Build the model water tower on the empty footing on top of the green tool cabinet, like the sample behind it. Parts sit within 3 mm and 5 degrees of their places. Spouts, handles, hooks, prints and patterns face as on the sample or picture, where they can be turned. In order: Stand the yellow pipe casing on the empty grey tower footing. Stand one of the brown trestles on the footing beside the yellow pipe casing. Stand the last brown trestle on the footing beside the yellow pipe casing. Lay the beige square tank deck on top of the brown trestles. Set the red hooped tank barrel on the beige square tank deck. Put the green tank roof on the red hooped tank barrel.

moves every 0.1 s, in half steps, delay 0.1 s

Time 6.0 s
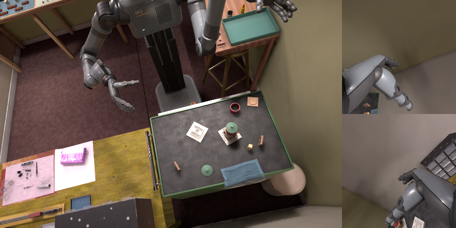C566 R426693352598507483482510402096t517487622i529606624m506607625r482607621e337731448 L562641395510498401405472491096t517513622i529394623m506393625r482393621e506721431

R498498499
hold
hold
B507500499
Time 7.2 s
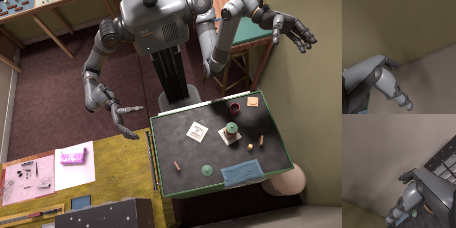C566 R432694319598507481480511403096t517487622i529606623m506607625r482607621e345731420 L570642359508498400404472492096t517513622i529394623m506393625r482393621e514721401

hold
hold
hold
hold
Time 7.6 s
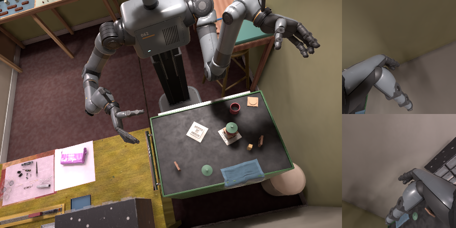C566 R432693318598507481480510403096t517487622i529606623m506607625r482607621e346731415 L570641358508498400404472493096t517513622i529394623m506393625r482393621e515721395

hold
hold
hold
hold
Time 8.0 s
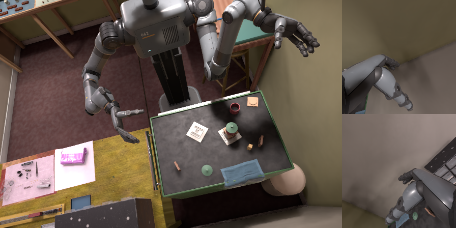C566 R433693317598507481480511403096t517487622i529606623m506607625r482607621e346731415 L570641357508498400404472493096t517513622i529394623m506393625r482393621e515721395

hold
hold
E496503
E481518
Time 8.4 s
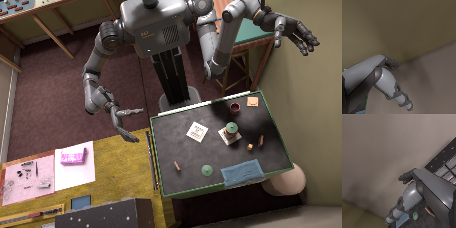C566 R432693318598507481480510403096t517487622i529606623m506607625r482607621e346731415 L570641358508498400404472493096t517513622i529394623m506393625r482393621e515721395

E461536
E451545
E461535
hold
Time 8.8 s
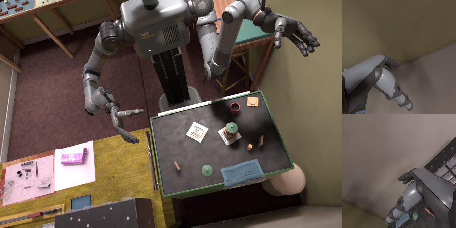C566 R432693317598507481480510403096t517487622i529606623m506607625r482607621e346731415 L570641358508498400404472493096t517513622i529394623m506393625r482393621e515721395

hold
hold
hold
hold
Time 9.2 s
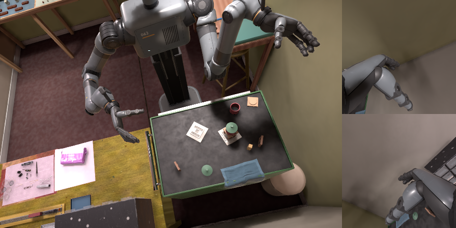C566 R432693317598507481480510403096t517487622i529606623m506607625r482607621e346731415 L570641358508498400404472493096t517513622i529394623m506393625r482393621e515721395

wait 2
Lm500505500r500501500
Lm500529496r502518501
Lm500554478r504547491
Li500501500m500554461r505563462
Lm500534455r503548446
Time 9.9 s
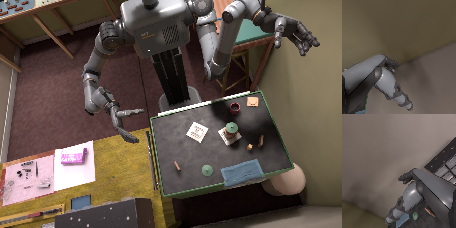C566 R432693317598507481480510403096t517487622i529606623m506607625r482607621e346731415 L570641358508498400404472493082t517513622i529394623m506434614r485425619e515721395

Lm500513470
Lr500503479
Lm500501496r500500494
hold
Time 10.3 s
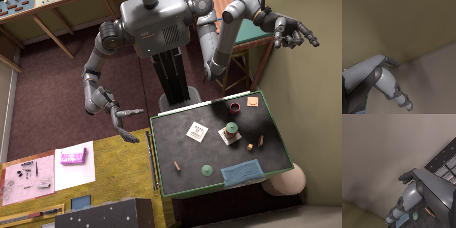C566 R432693317598507481480510403096t517487622i529606623m506607625r482607621e346731415 L570641358508498400404472493071t517513622i529395624m506456576r487460568e515721395

Rm500495500r500499500
Rm500471496r502482501
Rm500446478r504452490
Ri500499500m500446461r505437462
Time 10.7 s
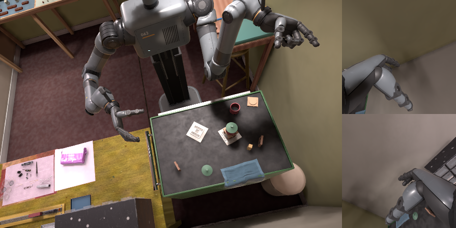C566 R432693317598507481480510403088t517487622i529606623m506578620r484587622e346731415 L570641358508498400404472493071t517513622i529395624m506456575r487460567e515721395

Rm500466455r503454450
Rm500487470r501480460
Rr500497479
Rm500499496r500499491
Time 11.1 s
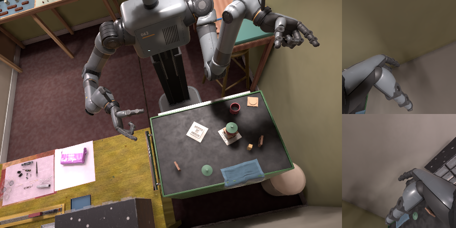C566 R432693317598507481480510403071t517487622i529605624m506544577r487541573e346731415 L570641358508498400404472493071t517513622i529395624m506456575r487460567e515721395

hold
R502496501501500498500
R506488506503498490500
R511474513505496478500e506506501
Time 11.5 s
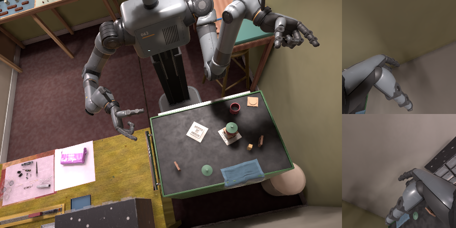C566 R433692318598504481481512403071t517487622i529605624m506544575r487540567e346731414 L570641358508498400404472493071t517513622i529395624m506456575r487460567e515721395

R515458519508492465500e508508502
R516444525512490454500e513514500
R514430528516488441500e520518502
R506418531520484429500e524522502
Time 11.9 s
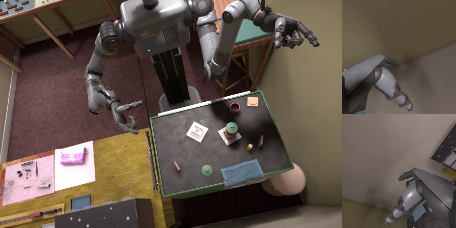C566 R436679323595473487494525403071t517487622i529605624m506544575r487540567e349734415 L570641358508498400404472493071t517513622i529395624m506456575r487460567e515721395

R496410532526480419500e529524502
R481408531534476409500e533526502
R464408524539472399500e538528502
R447418514545468392500e542530502
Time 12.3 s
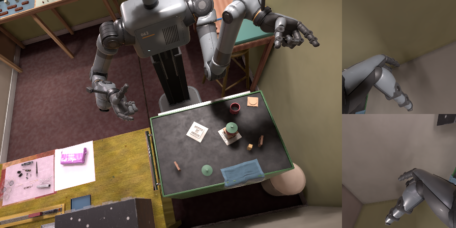C566 R433661328568428488525538411071t517487622i529605624m506544575r487540567e353737415 L570641358508498400404472493071t517513622i529395624m506456575r487460567e515721395

R435434503552460385500e548532504
R428458490559454380500e555534503
R430488473565450376500e558532502
R443516462570446376500e559528500
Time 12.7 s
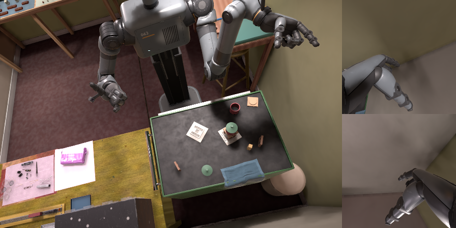C566 R414648326491411456583518447071t517487622i529605624m506544575r487540567e365745415 L570641358508498400404472493071t517513622i529395624m506456575r487460567e515721395

R459540450571444379500e552522497
R476562439572446389500e540514490
R495576438573448401500e527506485
R520588443574448406500e519504481
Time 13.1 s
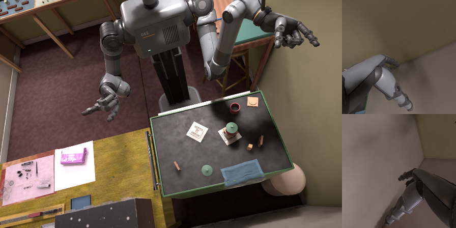C566 R407660314463461415591467475071t517487622i529605624m506544575r487540567e372748414 L570641358508498400404472493071t517513622i529395624m506456575r487460567e515721395

R546592457577448410500e516502479
R567596473581450419500e512500479
R578606483583452431500e502496483
R572626485584458443500e482492490
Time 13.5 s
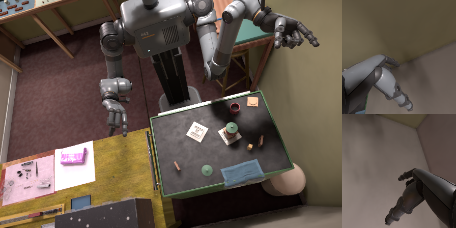C566 R419683305496532405565429474071t517487622i529605624m506544575r487540567e376748411 L570641358508498400404472493071t517513622i529395624m506456575r487460567e515721395

R555640487583466456500e465486497
R538646493584474464500e457484499
R527638505580480466500e457482499
R520624518578484470500e459484500
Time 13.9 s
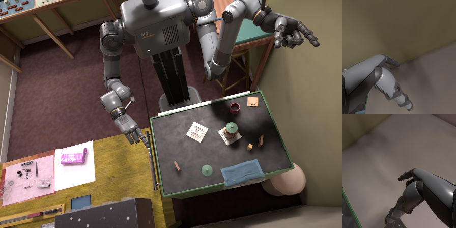C566 R432714305532575442551435443071t517487622i529605624m506544575r487540567e371746409 L570641358508498400404472493071t517513622i529395624m506456575r487460567e515721395

R513608526574488472500e463482500
R508590532570492477500e468482501
R504576534564494478500e470484500
R500562534558496482500e473486499
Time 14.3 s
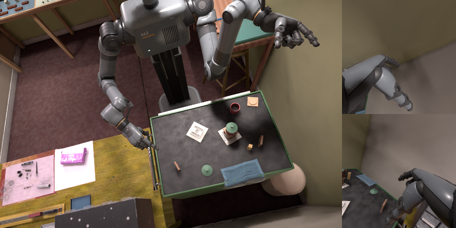C566 R435736313551585490545463419071t517487622i529605624m506544575r487540567e363743410 L570641358508498400404472493071t517513622i529395624m506456575r487460567e515721395

R497548530552498485500e478486499
R496538528543500487500e481488501
R496530525536500488500e484490500
R496520520530500491500e487492500
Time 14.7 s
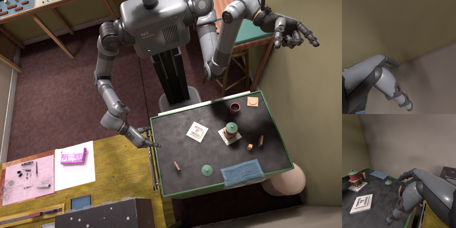C566 R435746320561577520543489410071t517487622i529605624m506544575r487540567e359740410 L570641358508498400404472493071t517513622i529395624m506456575r487460567e515721395

R497512514521500495500e492494498
R498508508513500498500e494496499
hold
hold
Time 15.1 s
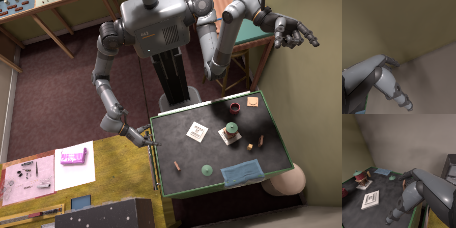C566 R434749323564571530543500410071t517487622i529605624m506544575r487540567e356738410 L570641358508498400404472493071t517513622i529395624m506456575r487460567e515721395

R500502500500500500500i500499501 L500502500i500501501
R500520500t500506502i499490502 L500506496502504496500t500494502i499511502e509508509
R498538499t500511502 L499514490507510492500t500489502i498517502e520518518
R498552499i499493501 L500524484510518485500t500488502i499514501e529526530
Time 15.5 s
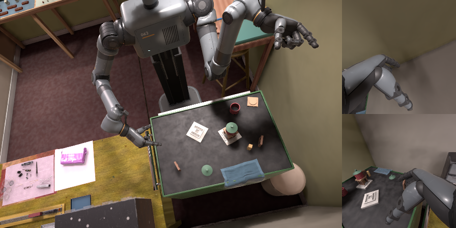C566 R434751323564571530543500410066t517489623i528600625m506544575r487540567e357739410 L570642357506499400404473494066t517511623i528401625m506456575r487460567e516722395

R500560500t500504500i500498499 L500532479512524482500t500489500i499510499e540534540
R504550502t500501500i500499500 L499536477515526481500t500490499i499509499e552536551
R504532502t500508501i499491501m500500498r500500498 L500538475516528479500t500491500i499510500e555534557
R502516501t500501500i500499500m500501500r500501500 L500540475516528479500t500489500i500505500e539528549
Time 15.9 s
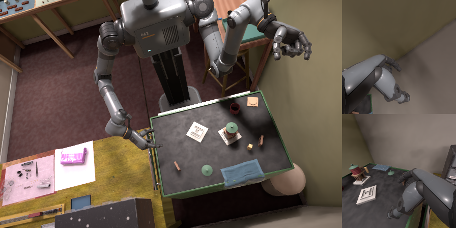C566 R434762323564571530543500410056t517497624i528595625m506544575r487540567e358741413 L569649352490509401401487509043t517496624i527416625m506456575r487460567e524729404

Ri500501500m500500501r500501500 L497540476516528479500t500495500i500505500e522520535
R499500502m500500501r500500501 L494540474516528479500
L495540472516528479500t500498500
L497540473515528481500
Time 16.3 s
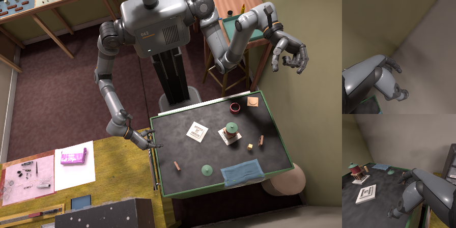C566 R434764323564571530543500410054t517498624i528594625m506544575r487541567e359741413 L568658347472524407404500529034t517489624i526422625m506456575r487460567e530733412

L498542474513526480500t500497500
L498544474514526478500t500497500
L497544473516526479500t500497500i500505500r500499499
L495542472516528479500t500499500i500500501r500499500
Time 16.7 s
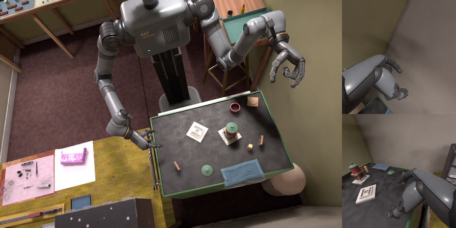C566 R435764323564571530543500410054t517498624i528594625m506544575r487540567e359741413 L567668341460539417413510548030t517486624i526423625m506456575r487460567e533735416

L495544472516528479500t500499500i500499500
L495546472516526479500
L495548472516526479500
L495548472516528479500
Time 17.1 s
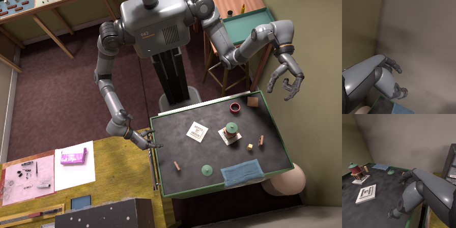C566 R434764323564571530543500410054t517498624i528594625m506544575r487540567e359741413 L565678335452555432426516565029t517485624i526423625m506456575r487459567e538734419

L495550472516528479500
L493550471515526481500
L493552471515526481500
L493554471514526478500
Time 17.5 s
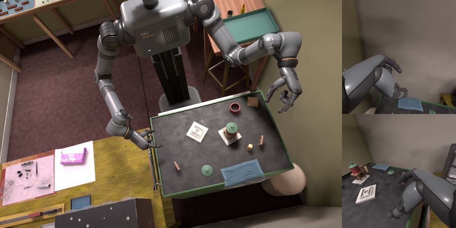C566 R435764323564571530543500410054t517498624i528594625m506544575r487540567e359741413 L564690330449570450444517581029t517485624i526423625m506456575r487459567e542732421

L493556471514526478500
L490558472516526479500
L490562472516528479500
L490564472516528479500
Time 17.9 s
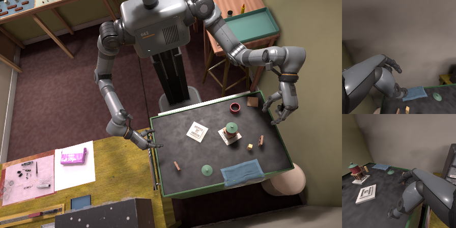C566 R434764323564571530543500410055t517498624i528594625m506544575r487540567e359741413 L562705323454584471467514593029t517485624i526423625m506456575r487459567e546729420

L491568470516526479500
L490574472514526478500
L488580473514526478500
L488588473514526478500
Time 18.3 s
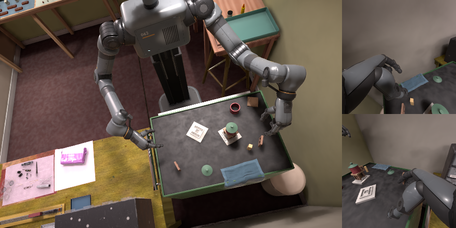C566 R434764323564571530543500410055t517498624i528594625m506544575r487540567e359741413 L560721318464593489488507599029t517485624i526423625m506456575r487459567e548726418

L489596474515526481500
L489602478514522483500
L490604481510518485500
R500500500 L489608487507514488500
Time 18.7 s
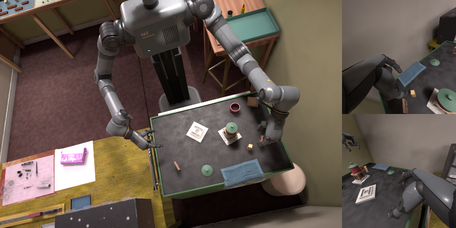C566 R434764323564571530543500410055t517498624i528594625m506544575r487540567e359741413 L559740314475597503504498600029t517485624i526423625m506456575r487459567e547725416

L492604493505510491500
L495592497503506495500
L496576500
L497552501
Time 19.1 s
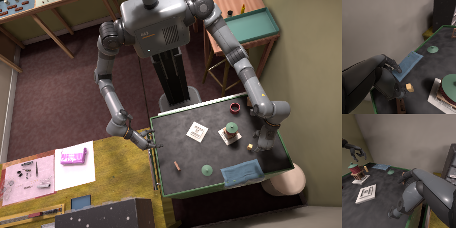C566 R434764323564571530543500410055t517498624i528594625m506544575r487540567e359741413 L557761312481598508510494599029t517485624i526422625m506456575r487459567e544727415

L497534501
L497518501
L499506502
hold
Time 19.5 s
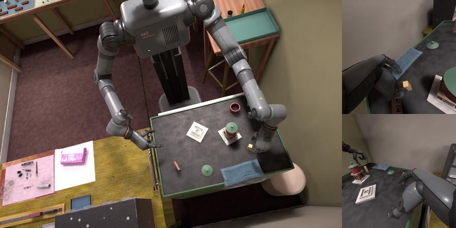C566 R434764323564571530543500410055t517498624i528594625m506544575r487540567e359741413 L557767312481598508510494599029t517485624i526422625m506456575r487459567e543729416

hold
hold
hold
L500514500t500495500i500505500
L500528500
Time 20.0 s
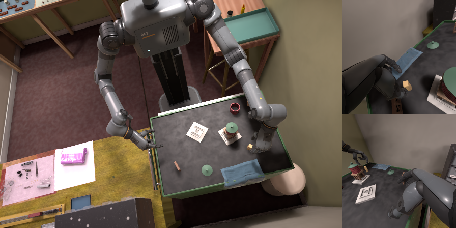C566 R434764323564571530543500410055t517498624i528594625m506544575r487540567e359741413 L557767312481598508510494599029t517485624i526423625m506456575r487459567e543729416

L500538500
L500538500t500496500i500505500
L498534499t500496500i500505500
L497526501
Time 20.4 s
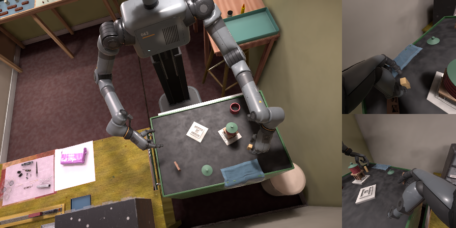C566 R434764323564571530543500410055t517498624i528594625m506544575r487540567e359741413 L557775312481598508510494599021t517480624i526429625m506456575r487459567e542730416

L497512501498502499500t500496500i500505500
Lt499496500i499505500
Lt499496500
L502500501t500495500i500505500
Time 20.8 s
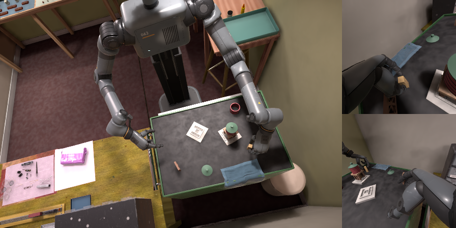C566 R434764323564571530543500410055t517498624i528594625m506544575r487540567e359741413 L557778312481598507511495599013t517475624i525435625m506456575r487459567e541730416

Lt500495500i499505500
Lt500495500i499505500
Lt500495500i500505500
Lt500499499i500502499
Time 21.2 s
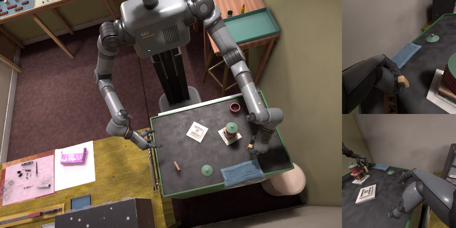C566 R434764323564571530543500410055t517498624i528594625m506544575r487540567e359741413 L557778312481598507511495599006t517470624i525440625m506456575r487459567e541730416

Lt501495498i500505498m500500499r500500499
Lt501492498i499508497m500500497r500500497
Lt501492498
Lm500500497r500500497
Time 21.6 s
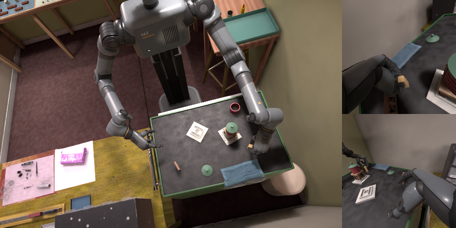C566 R434764323564571530543500410055t517498624i528594625m506544575r487540567e359741413 L557778312481598507511495599004t516469623i525441625m506456573r487459565e541730416

Lm500500497r500500497
Lm500500497r500500497
L500496500m500500497r500500497
L500478500
